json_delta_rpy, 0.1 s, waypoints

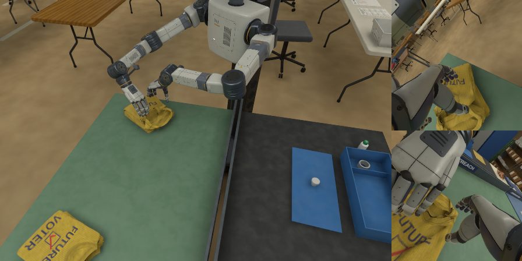R 638 -69 912, 0 0 -100, -16 99 0, 77, tips 15 2 125, 21 93 126, 4 96 125, -13 95 121, -28 94 107. L 506 -80 913, 0 0 -100, -20 98 0, 80, tips 15 2 124, 21 -90 125, 4 -95 125, -13 -96 121, -28 -95 107. Camera 1078 882 1769, -46 -53 -71, -76 66 0

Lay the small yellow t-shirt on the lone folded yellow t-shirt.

{"right": {"position": {"x": -0.3, "y": 2.9, "z": 0.0}, "rotation": {"roll": -0.1, "pitch": 0.1, "yaw": 0.0}, "grip": 0.63, "thumb": {"thumb_x": 0.0, "thumb_y": 9.6, "thumb_z": -0.5}, "index": {"index_x": 0.0, "index_y": -9.3, "index_z": -0.5}, "middle": {"middle_x": 0.0, "middle_y": -11.8, "middle_z": 0.0}, "ring": {"ring_x": 0.0, "ring_y": -12.2, "ring_z": 0.1}, "little": {"little_x": 1.0, "little_y": -10.9, "little_z": 1.4}}, "left": {"position": {"x": -3.1, "y": 2.7, "z": 0.0}, "rotation": {"roll": -0.2, "pitch": -0.2, "yaw": 2.5}, "grip": 0.61, "thumb": {"thumb_x": 0.0, "thumb_y": -12.5, "thumb_z": 0.0}, "index": {"index_x": 0.0, "index_y": 12.6, "index_z": 0.1}, "middle": {"middle_x": 0.0, "middle_y": 11.7, "middle_z": 0.0}, "ring": {"ring_x": 0.0, "ring_y": 11.8, "ring_z": 0.0}, "little": {"little_x": 1.0, "little_y": 10.9, "little_z": 2.4}}}
